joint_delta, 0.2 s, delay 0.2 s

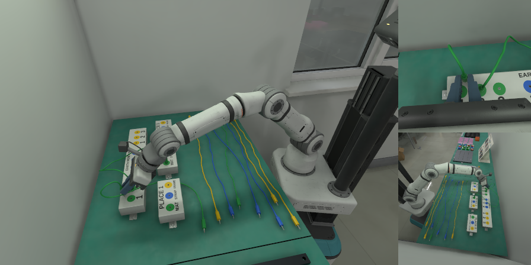R joints -33 42 60 -17 39 26, 762 402 881, 63 19 -75, 28 -96 0, 11. Torso joints 247. Base. Camera 471 822 1424, 9 -81 -59, -99 -10 -1

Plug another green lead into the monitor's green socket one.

R500499502498499502489
